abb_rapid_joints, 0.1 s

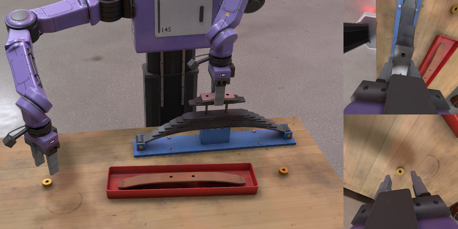R joints 73 76 91 89 -67 -89 -93, 482 -478 76, -1 1 -100, 75 66 0, 54. L joints 152 -2 33 122 -12 -41 147, 372 60 182, -1 0 -100, 100 -6 -1, 40. Torso joints 771. Base. Camera 1517 -308 894, -82 16 -55, 19 98 0
T_ROB_R: MoveAbsJ [72.9,76.3,90.9,88.6,-67.2,-88.8,-92.8], vmax, fine, tool0;
T_ROB_R: g_MoveTo 53.8;
T_ROB_L: MoveAbsJ [152.2,-2.5,33.3,122.3,-12.3,-40.9,147.4], vmax, fine, tool0;
T_ROB_L: g_MoveTo 39.9;
Set_torso [770.7];
Set_base [0.0,0.0,0.0];

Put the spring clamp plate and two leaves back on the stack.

T_ROB_R: MoveAbsJ [71.4,75.5,89.9,86.0,-68.7,-85.0,-96.8], vmax, fine, tool0;
T_ROB_L: MoveAbsJ [152.6,-2.2,33.4,122.4,-12.1,-41.3,147.5], vmax, fine, tool0;
T_ROB_L: g_MoveTo 29.5;
Set_base [0.1,0.0,0.0];
